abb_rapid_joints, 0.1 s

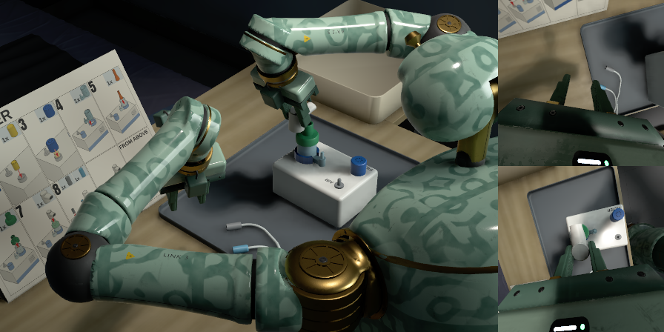R joints 123 -5 -98 62 -136 134 85, 582 -13 198, 13 -36 -92, -95 -32 0, 28. L joints 106 58 -81 121 -134 105 21, 529 241 145, 33 -5 -94, -14 -99 0, 40. Torso joints 193. Base. Camera -493 667 1053, 70 -38 -61, -49 -87 -2
T_ROB_R: MoveAbsJ [123.2,-4.5,-98.4,62.0,-135.8,134.5,84.6], vmax, fine, tool0;
T_ROB_R: g_MoveTo 28.4;
T_ROB_L: MoveAbsJ [106.0,57.9,-80.6,120.6,-134.0,105.2,20.9], vmax, fine, tool0;
T_ROB_L: g_MoveTo 40.4;
Set_torso [193.4];
Set_base [0.0,0.0,0.0];

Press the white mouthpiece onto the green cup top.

T_ROB_R: MoveAbsJ [123.2,-1.3,-98.7,64.4,-135.8,133.7,84.2], vmax, fine, tool0;
T_ROB_R: g_MoveTo 1.4;
